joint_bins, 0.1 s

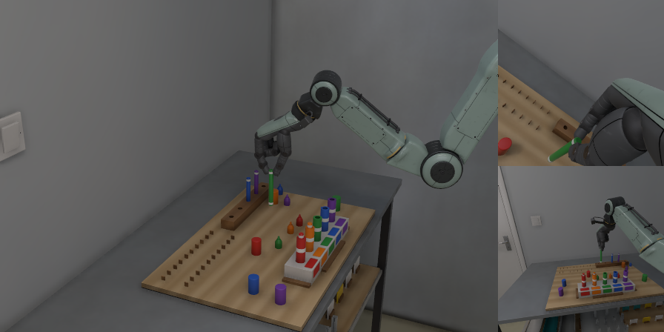R joints -30 18 111 -11 -93 15, 590 271 218, 2 0 -100, 98 20 2, 0, tips 19 45 148, 21 71 149, 8 53 76, -14 51 67. Torso joints 700. Base. Camera -293 1582 899, 54 -74 -39, -81 -59 0

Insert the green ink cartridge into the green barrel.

123 122 141 125 120 130 0 128 128 128 128 128 128 128 128 128 128 128 128 128 128 128 128
